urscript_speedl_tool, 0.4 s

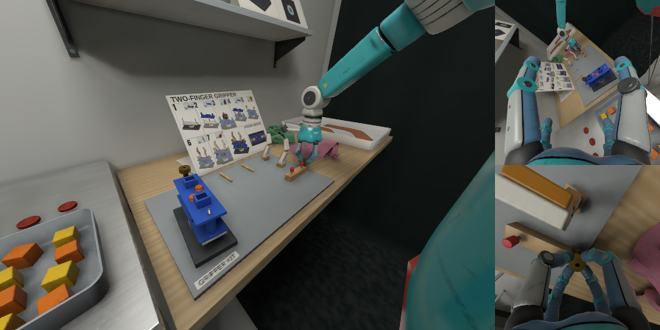R 214 269 553, -1 100 -2, 92 1 40, 18, tips 0 -16 123, 16 0 122, 0 15 123, -15 0 122. L -298 -85 101, 66 46 60, 67 0 -74, 126, tips 0 73 123, 73 0 123, 0 -73 123, -73 0 123. Base. Head -42 28. Camera 1181, 0 47 88, 100 0 0

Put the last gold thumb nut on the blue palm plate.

speedl(in_tool([0.000, -0.001, -0.049, 0.00, 0.00, 0.00]), a=5) # right
rq_move(248) # right
set_thumb([0.000, -0.014, 0.010]) # right
set_index([0.018, 0.000, 0.016]) # right
set_middle([0.000, 0.018, 0.018]) # right
set_ring([-0.019, 0.000, 0.016]) # right
speedl(in_tool([0.000, 0.000, 0.000, 0.00, 0.00, 0.00]), a=5) # left
rq_move(0) # left
set_thumb([0.000, 0.000, 0.000]) # left
set_index([0.000, 0.000, 0.000]) # left
set_middle([0.000, 0.000, 0.000]) # left
set_ring([0.000, 0.000, 0.000]) # left
set_base([0.000, 0.000, 0.000])
set_head([0.00, 0.00])
